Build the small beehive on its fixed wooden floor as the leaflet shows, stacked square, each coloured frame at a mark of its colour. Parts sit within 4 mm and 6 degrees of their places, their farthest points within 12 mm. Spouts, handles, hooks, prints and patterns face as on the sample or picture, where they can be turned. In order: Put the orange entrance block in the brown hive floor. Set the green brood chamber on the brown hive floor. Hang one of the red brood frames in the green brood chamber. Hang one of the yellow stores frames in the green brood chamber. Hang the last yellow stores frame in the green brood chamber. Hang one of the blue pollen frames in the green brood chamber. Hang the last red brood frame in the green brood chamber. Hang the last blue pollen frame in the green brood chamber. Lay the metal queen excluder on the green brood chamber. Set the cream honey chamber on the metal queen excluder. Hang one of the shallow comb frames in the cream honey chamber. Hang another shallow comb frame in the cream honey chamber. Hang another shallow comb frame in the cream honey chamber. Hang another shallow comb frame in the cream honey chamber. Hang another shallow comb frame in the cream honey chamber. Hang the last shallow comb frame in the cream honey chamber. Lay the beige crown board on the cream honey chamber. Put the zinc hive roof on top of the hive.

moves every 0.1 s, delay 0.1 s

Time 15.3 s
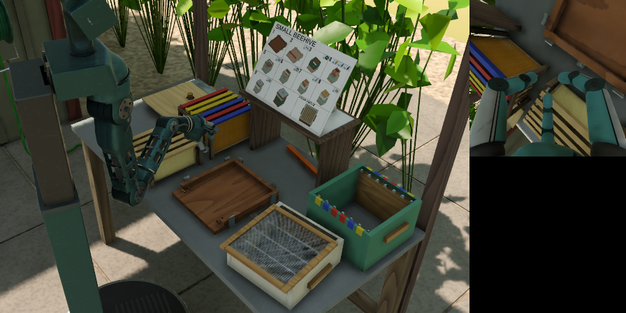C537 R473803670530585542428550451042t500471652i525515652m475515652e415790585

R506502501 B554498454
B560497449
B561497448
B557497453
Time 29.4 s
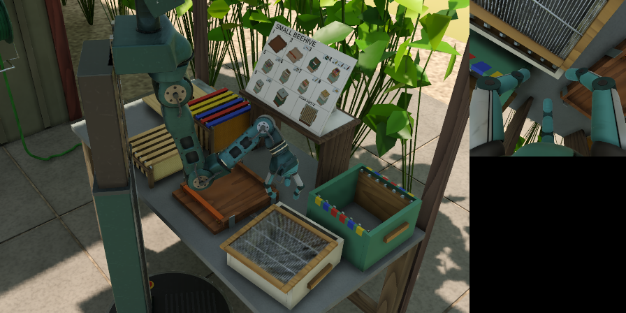C537 R545794588511599498430509571067t500458652i536521653m464521653e474776590

R552493473507523500500
R552495474507523500500
R551497475507523499500
R547498478506521499500
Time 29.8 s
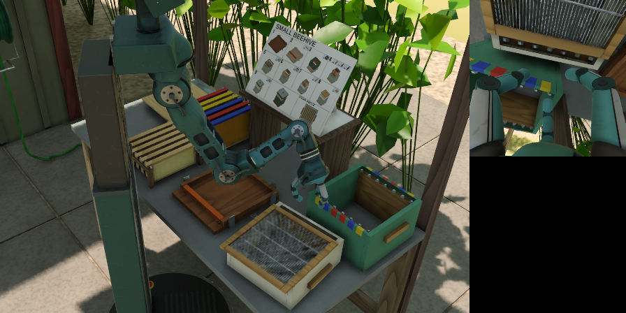C537 R566791577511599506457499590067t500458652i536521653m464521653e496768587

R539498481505518499500
R527499487504513500500
R517499491502508500500
hold
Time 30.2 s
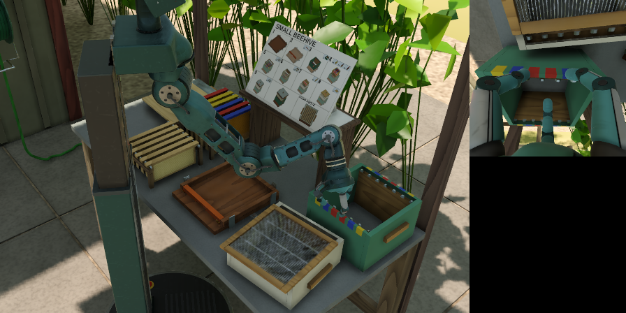C537 R583791569513599511481492598067t500458652i536521653m464521653e511757583

R502499499500501499500
hold
hold
R500505500
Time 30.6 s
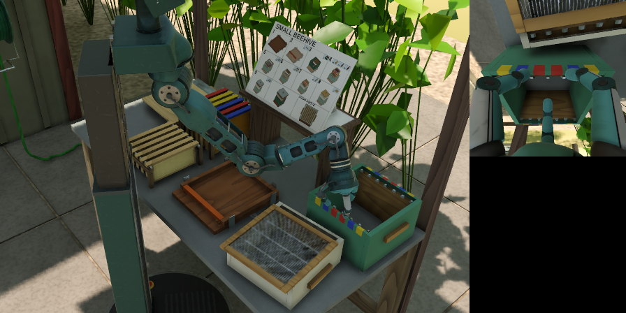C537 R585790568514598511484491598067t500458652i536521653m464521653e513756582

R500510500
R499518500501500499500
R499523500
R500526501501500499500
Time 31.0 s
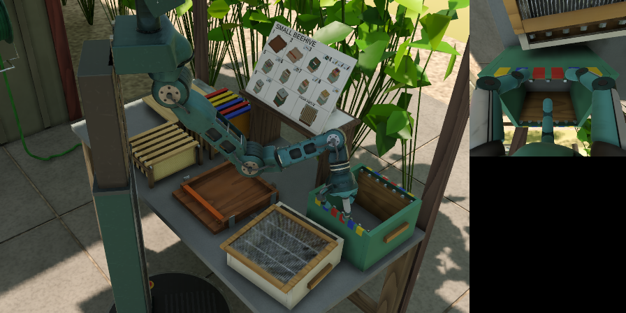C537 R585794568514598511484491598067t500458652i536521653m464521653e511757582

R502524502501500498500
R504519503
R507511505
R510505508
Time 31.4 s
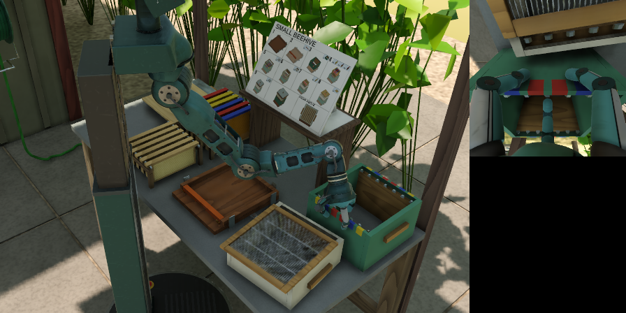C537 R585804568516598513484490598067t500458652i536521653m464521653e509759582

R512502510
R514502512i498499500
R516502514t500503500i495497499m503498499
R515502514t500506499i491495498m508496498
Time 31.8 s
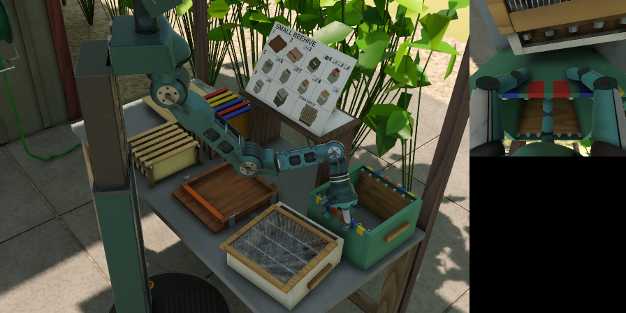C537 R587805569515598512485490598070t500457652i539522653m464521653e512757583

R513502513t500510498i486492497m512493497
hold
Rm505497499
Rt500507499i490494498m498501500
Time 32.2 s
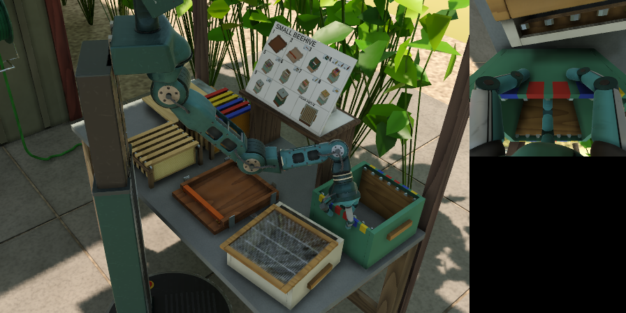C537 R590806572515598512485491598060t500458652i537521652m474515650e514755584

Rt500504500i494496500m495503502
R507500504t500502500i496498500m493504502
R507500505t500501500i498499500m494503501
R507500506m495503501
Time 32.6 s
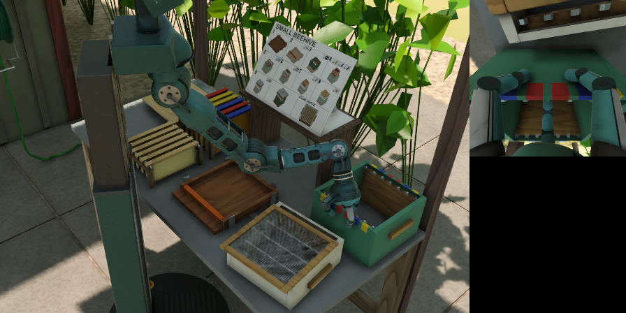C537 R591806573515598512484490598059t500460652i535520652m471517651e514755584

R508500506t500501500i499499500
R508500506t500501500
R507500506m498501500
Ri499499500
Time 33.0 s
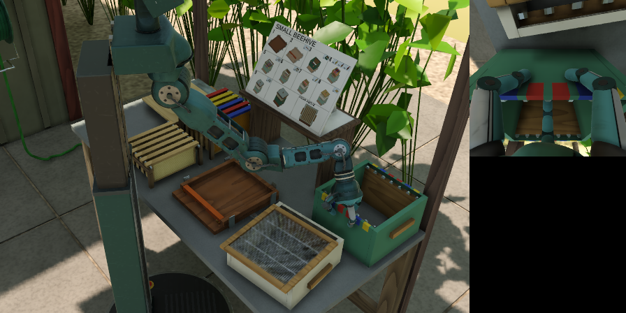C537 R592806573515598512484490598064t500459652i536521652m467519652e515754585

Rt500500501
hold
hold
R501501501t500499500i500500501m499501500
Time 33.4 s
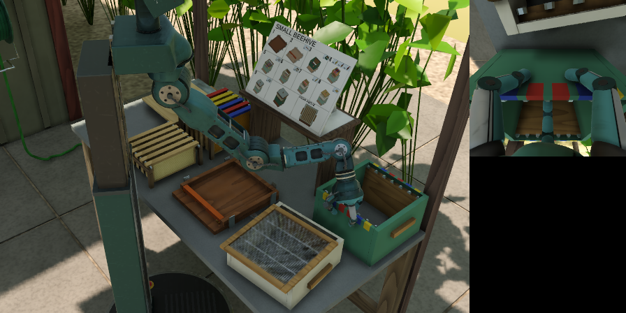C537 R593806574516598512484490598065t500459653i536521652m465520652e515753585

R500503500501500499500i501501500m498501500
R498508498502500498500t500498499i502501500m497502500
R496513497502500497500t500498500
R496518496502500497500
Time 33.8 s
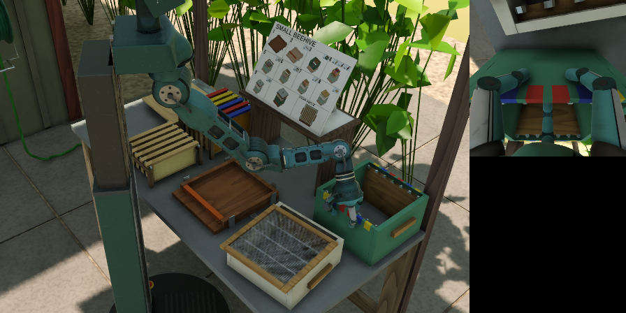C537 R593807574517598514484489598068t500458653i537521652m464521652e514754584

R497520497503500497500t500503500i498499500m502499500
R498519499t500505500i496498500m504498500
R498516500501500499500t500505500
R500510500t500504500i496498500m504498500
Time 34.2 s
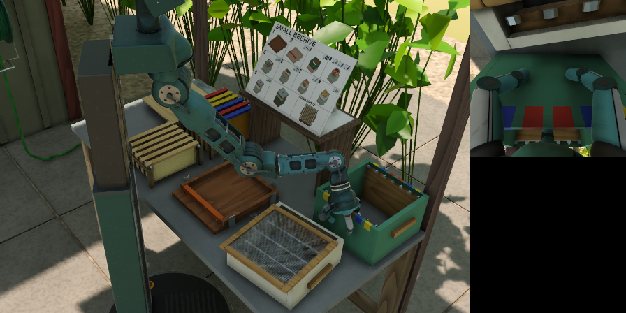C537 R591815573521596517484486598066t500459652i536521652m464521652e511757583

R500506499t500504499i495497499m504497499
R499502499t500515496i481489494m518489495
R498501499t500504500i497498500m503498500
R497500498t500503501i498499501m502499501
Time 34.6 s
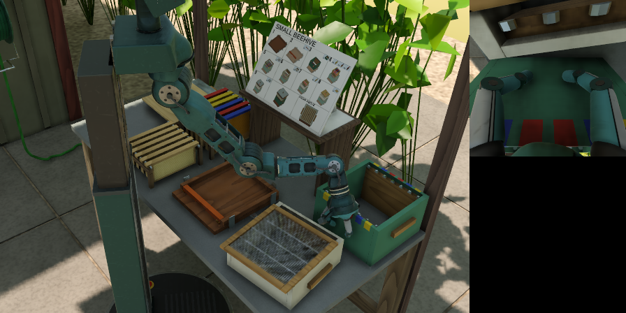C537 R591818573521596517483486598051t500466651i529517651m471517651e510758583

R497500497t500500502i501500503m495503502
R497500497t500503501
R497500498t500504500
R497500498t500505500i496498500
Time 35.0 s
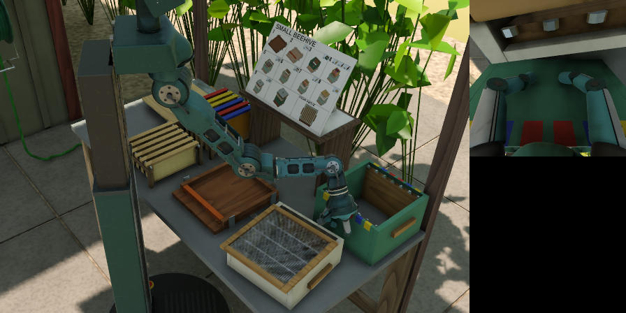C537 R590818572521596517483486598045t500471652i525515652m470517652e509759583

R497500497t500505500i496497500
Rt500505500i496497500m500500501
Rt500505500i496497500m501500500
Rt500505500i496497500m501500500
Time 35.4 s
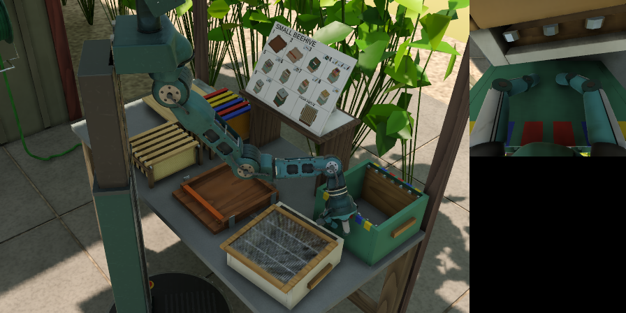C537 R590818572521596517483487598040t500476652i521512653m468519653e509759582

Rt500505500i496497500
R498501499t500505500i495497500
Rt500505500i495497500m501500500
Rt500505500i495497500
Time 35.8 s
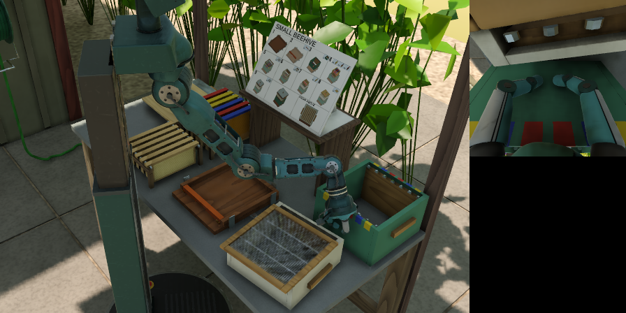C537 R590818571521596517483487598033t500482652i516509653m467519653e509759582

Rt500505500i495497500
Rt500505500i495497500m501500500
Rt500505500i495497500
Rt500505500i495497500
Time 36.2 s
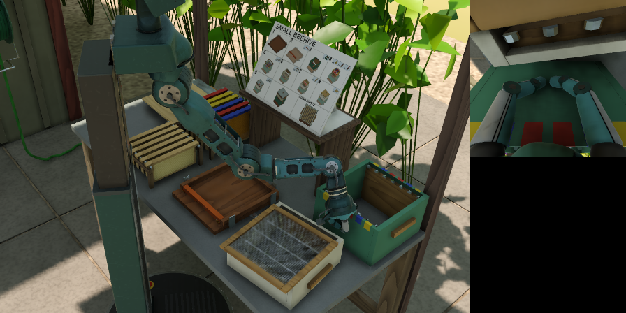C537 R590818571521596517484487598025t500488652i511506653m466520653e509759582

Rt500505500i495497500m501500500
Rt500505497i493496495m508496498
Rt500517489i478487482m525486490
Rt500527479i466481466m539478479
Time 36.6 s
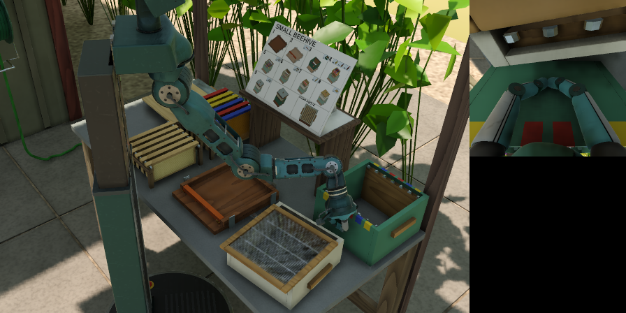C537 R590818571521596517484487598020t500492653i507504653m466520652e509759582

Rt500530476i463479461m541476474
Rt500528478
Ri463479462m540477475
hold
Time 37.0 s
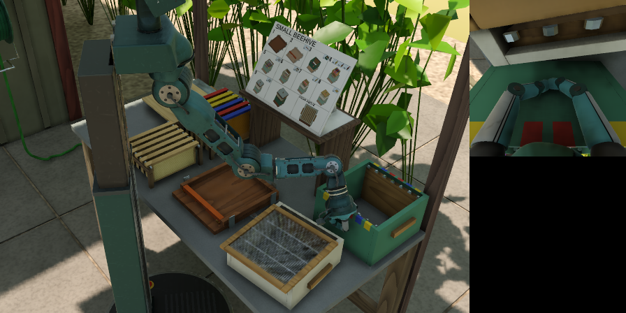C537 R590818572520597516483487598014t500496650i506504652m470518651e509759583

hold
R498497498501501498500
R497493497
R495485496502500497500
R495476495503500496500
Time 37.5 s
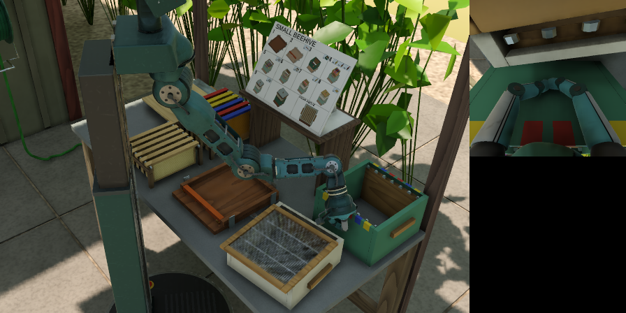C537 R589818571520597516484487598014t500496650i506504652m470517651e508760583

R495467494503500495500
R496462494504500493500
R496464495505501493500
R495464495506501493500m542476473
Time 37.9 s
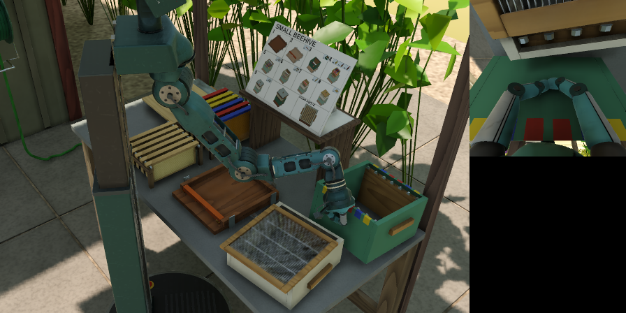C537 R586807569521596517483487598016t500496650i506504652m468519653e506761582

R496471496
R498479497505500492500
R498489499
R500493500
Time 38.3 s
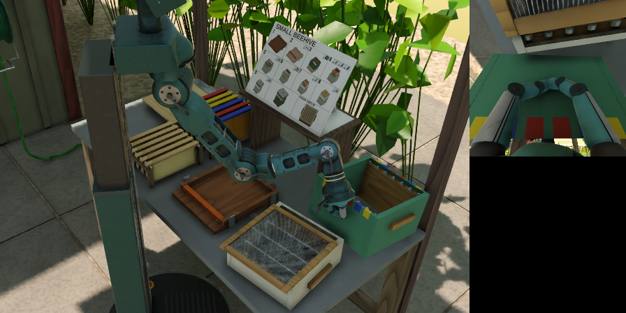C537 R585800568521596517484486598016t500496649i506504652m468519653e506761581

hold
hold
R498489499
R497483498
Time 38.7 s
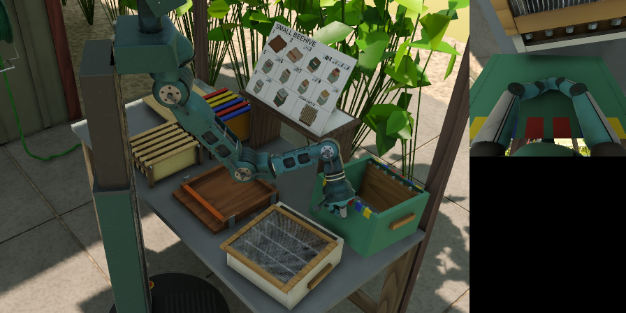C537 R585800568521596517484486598016t500496649i506504652m468519653e506761581

R496473497505499494500
R494466496506499494500
R491457496506499493500
R487452496506499492500
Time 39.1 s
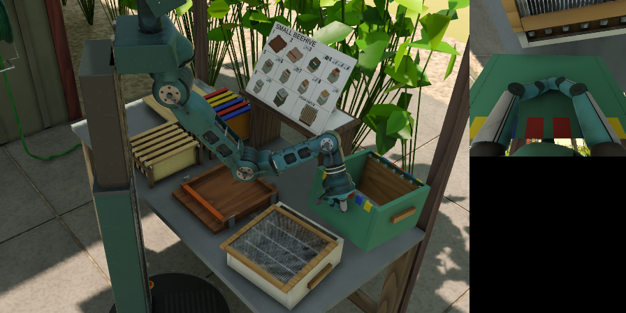C537 R584790567521596518483485597016t500496649i506504652m468519653e508760580

R485453497506498492500
R486459498506498492500
R488471499
R492480500505499492500
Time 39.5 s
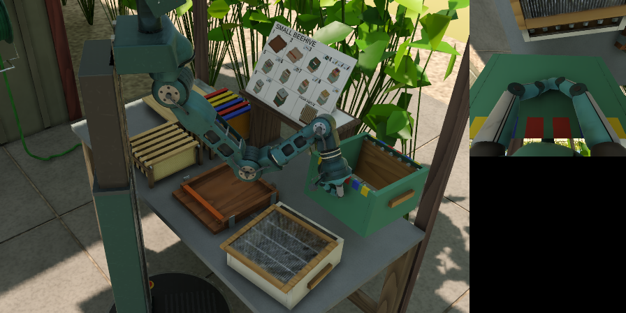C537 R579774566523595520481484597016t500496649i506504652m468519653e510758578

R495489500
hold
hold
hold
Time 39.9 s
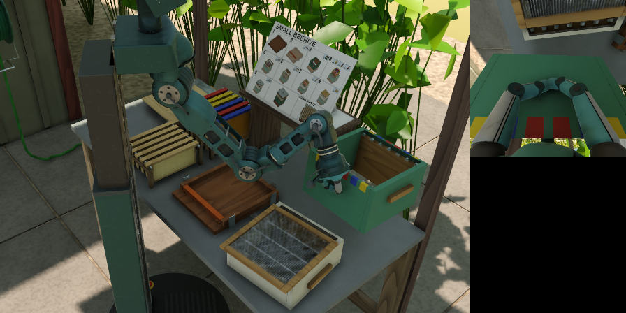C537 R577772566524595521480484597016t500496649i506504652m468519653e510758578

B500500500
B498500495
B494500487
B489500475
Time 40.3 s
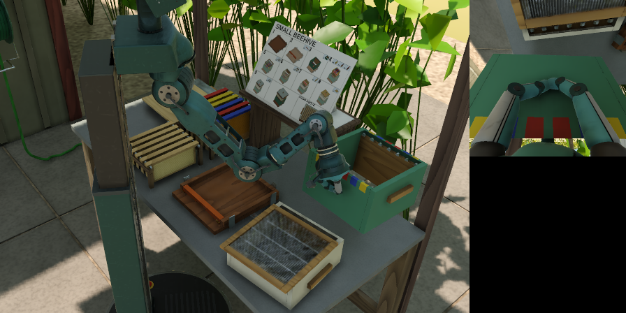C537 R577772566524595521480484597016t500496649i506504652m468519653e510758578

R496493498 B484501463
R496493497 B479501451
R496493497505501494500 B475502442
R497494498506501492500 B471502432
